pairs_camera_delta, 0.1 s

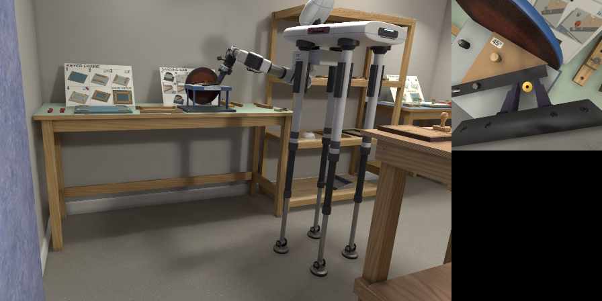R -47 -466 2238, -47 79 39, 39 -22 90, 29. Base. Camera 1111, 5 -97 -25

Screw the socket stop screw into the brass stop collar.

position x=+2 y=-31 z=-3 rotation rx=-2.7 ry=+4.2 rz=+1.3 grip=-5
